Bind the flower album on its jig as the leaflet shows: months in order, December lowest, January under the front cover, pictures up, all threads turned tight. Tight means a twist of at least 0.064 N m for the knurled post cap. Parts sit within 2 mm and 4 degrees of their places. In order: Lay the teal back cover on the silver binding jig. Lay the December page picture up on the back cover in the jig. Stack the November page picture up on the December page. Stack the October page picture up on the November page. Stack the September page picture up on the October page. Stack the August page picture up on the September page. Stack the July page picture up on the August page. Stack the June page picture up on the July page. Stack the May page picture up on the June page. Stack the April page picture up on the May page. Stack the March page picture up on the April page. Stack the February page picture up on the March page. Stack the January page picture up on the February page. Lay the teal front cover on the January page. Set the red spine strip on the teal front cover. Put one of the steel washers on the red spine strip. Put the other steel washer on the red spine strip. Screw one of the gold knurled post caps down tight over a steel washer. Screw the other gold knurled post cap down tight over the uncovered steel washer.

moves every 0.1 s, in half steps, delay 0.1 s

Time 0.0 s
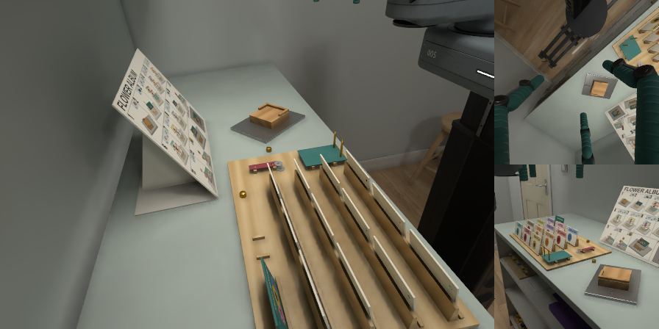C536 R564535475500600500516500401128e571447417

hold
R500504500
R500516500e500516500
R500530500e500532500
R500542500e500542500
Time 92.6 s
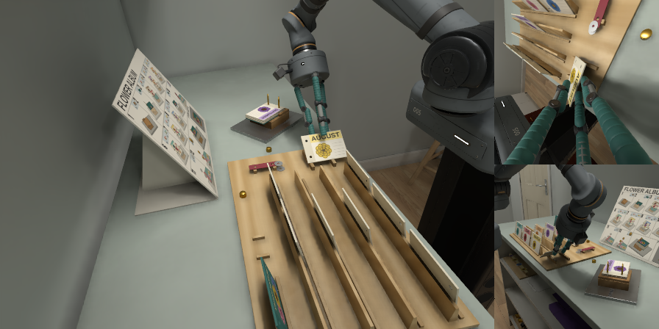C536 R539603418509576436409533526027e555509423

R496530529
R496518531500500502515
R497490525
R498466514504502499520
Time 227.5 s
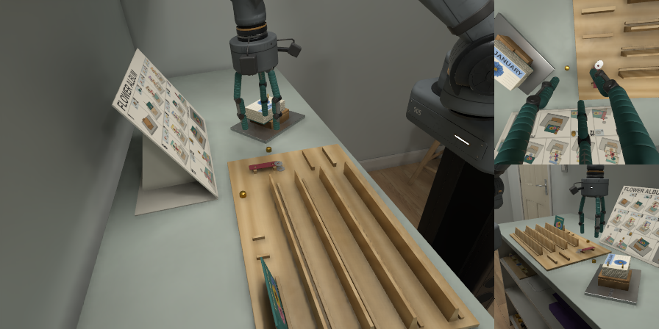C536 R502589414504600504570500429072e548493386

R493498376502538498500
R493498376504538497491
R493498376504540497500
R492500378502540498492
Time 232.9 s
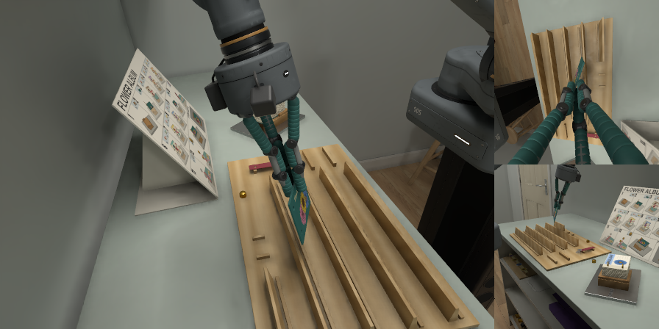C536 R511577341525595481426506433007e551497357

R546506615490548483500
R544506613490546483500
R544506613490546483500
R544506613489546481500
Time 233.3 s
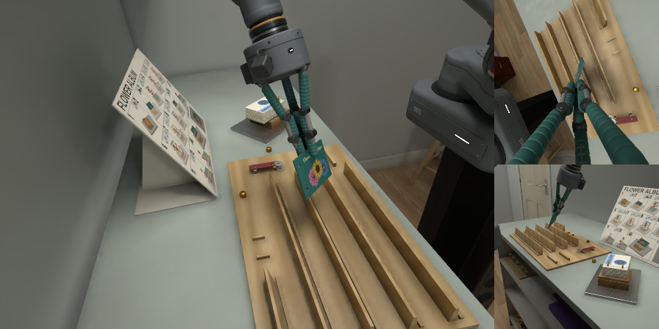C536 R521579365525590464408511462007e556493375

R542504613490546483500
R540504614490546483500e508514588
R542506613490546483500
R541510610490546483500
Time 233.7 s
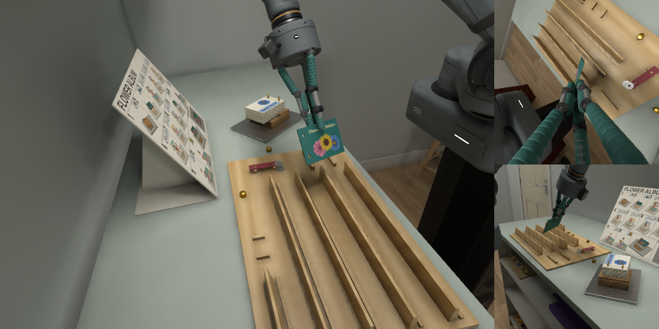C536 R530579390520583448402520495007e558494393

R536526602490542485500
R530548587492534489500
R517568552497520492500
R506576517
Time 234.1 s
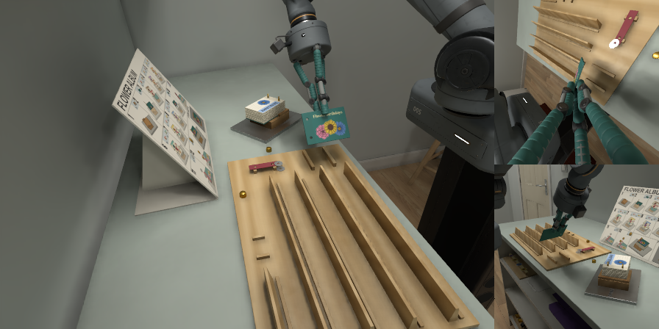C536 R539587414509576436409532525007e559503417

R500564500
R497544496502500502510
R500522500502502502507
hold
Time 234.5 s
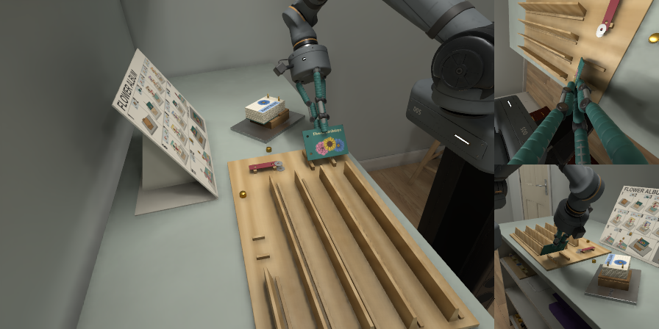C536 R539599414509576436409533526008e557508419

hold
R498500502502498500507
R498510514e497516506
R495522525500500500513
